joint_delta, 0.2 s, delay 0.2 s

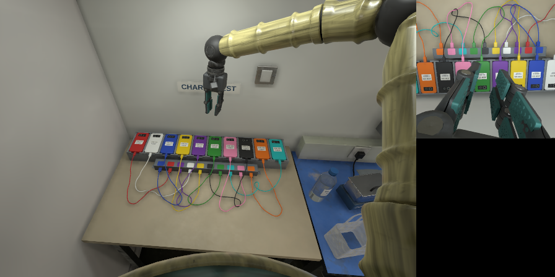R joints 120 32 49 92 -57 -70 75, 794 -170 1176, -11 6 -99, 54 84 -1, 27. Torso joints 823. Base. Camera 130 -16 1675, 70 -14 -70, -19 -98 0

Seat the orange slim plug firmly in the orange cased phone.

R499523481520485518488500 B500500500
